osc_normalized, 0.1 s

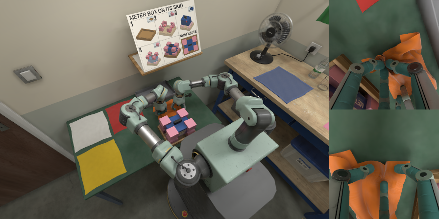R 529 -84 15, -1 1 -100, -80 60 1, 41, tips 0 -31 146, 26 16 146, -21 12 147. L 538 72 51, 6 1 -100, 100 -5 6, 2, tips 0 11 145, 6 -4 143, -7 -4 143. Base. Camera -51 368 993, 51 -29 -81, -50 -87 0

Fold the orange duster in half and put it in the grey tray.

[0.000, -0.003, -0.003, 0.000, 0.000, 0.000, 0.46, 0.000, 0.000, 0.000, 0.000, 0.000, 0.000, 0.000, 0.000, 0.000, 0.000, 0.000, 0.000, 0.000, 0.000, 0.000, 0.76, 0.000, 0.000, 0.000, 0.000, 0.000, 0.000, 0.000, 0.000, 0.000, 0.000, 0.000, 0.000]
